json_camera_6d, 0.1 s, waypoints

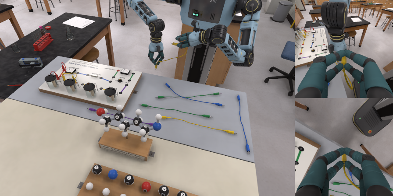R 52 -229 1149, 0 74 67, 95 -20 22, 0, tips 19 -4 131, 19 7 131, -19 9 131, -19 -8 131. L 171 -311 1002, -73 -7 68, 60 -55 58, 0, tips 19 7 129, 19 -4 129, -19 -8 130, -19 8 129. Base. Camera 1585, 2 -71 -70
{"right": {"position": [0.052, -0.229, 1.149], "rotation": [-0.297, -0.640, 0.708, 0.955, -0.201, 0.218], "gripper": 0.000, "thumb": [0.019, -0.004, 0.131], "index": [0.019, 0.007, 0.131], "middle": [-0.019, 0.009, 0.131], "ring": [-0.019, -0.008, 0.131]}, "left": {"position": [0.171, -0.311, 1.002], "rotation": [-0.336, -0.832, -0.442, 0.599, -0.551, 0.581], "gripper": 0.000, "thumb": [0.019, 0.007, 0.129], "index": [0.019, -0.004, 0.129], "middle": [-0.019, -0.008, 0.130], "ring": [-0.019, 0.008, 0.129]}, "base": [0.000, 0.000, 0.000]}

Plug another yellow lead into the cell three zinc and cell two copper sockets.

{"right": {"position": [0.044, -0.231, 1.107], "rotation": [-0.082, -0.591, 0.803, 0.997, -0.047, 0.068], "gripper": 0.001, "thumb": [0.019, 0.009, 0.125], "index": [0.019, -0.013, 0.121], "middle": [-0.019, -0.011, 0.121], "ring": [-0.019, 0.013, 0.121]}, "left": {"position": [0.181, -0.297, 0.990], "rotation": [-0.263, -0.960, 0.101, 0.937, -0.229, 0.265], "gripper": 0.000, "thumb": [0.019, 0.000, 0.126], "index": [0.019, 0.008, 0.122], "middle": [-0.019, 0.008, 0.122], "ring": [-0.019, -0.007, 0.122]}, "base": [0.000, 0.000, 0.000]}
